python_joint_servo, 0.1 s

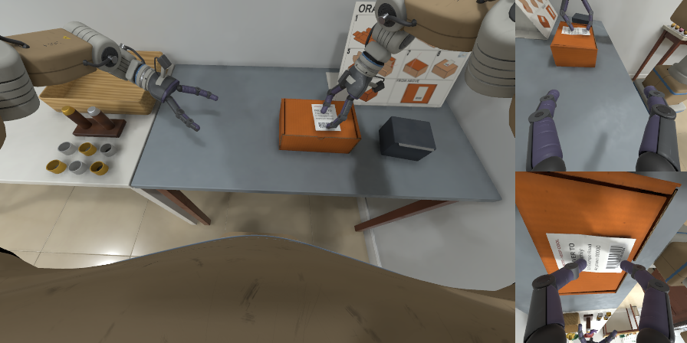R joints 98 7 -124 36 -70 50 -60, 503 -191 904, -14 32 -94, -99 -9 12, 51, tips 0 -30 145, 0 37 146. L joints 87 28 -116 44 -34 79 138, 475 172 939, -22 -87 -44, -97 15 20, 126, tips 0 74 146, 0 -74 147. Torso joints 489. Base. Head 3 63. Camera 87 4 1338, 45 2 -89, 4 -100 0
right.servo_j([1.708, 0.127, -2.170, 0.632, -1.217, 0.880, -1.042])
right.gripper.move(0.051)
right.move_thumb(0.000, -0.030, 0.145)
right.move_index(0.000, 0.037, 0.146)
left.servo_j([1.519, 0.481, -2.027, 0.774, -0.599, 1.371, 2.403])
left.gripper.move(0.126)
left.move_thumb(0.000, 0.074, 0.146)
left.move_index(0.000, -0.074, 0.147)
torso.move(0.489)
base.move(0.000, 0.000, 0.000)
head.move(0.044, 1.103)

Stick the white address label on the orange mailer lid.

right.servo_j([1.713, 0.147, -2.137, 0.666, -1.241, 0.852, -1.044])
right.gripper.move(0.060)
right.move_thumb(0.000, -0.040, 0.147)
right.move_index(0.000, 0.037, 0.147)
left.servo_j([1.520, 0.483, -2.026, 0.778, -0.600, 1.370, 2.402])
left.move_thumb(0.000, 0.074, 0.147)
left.move_index(0.000, -0.073, 0.146)
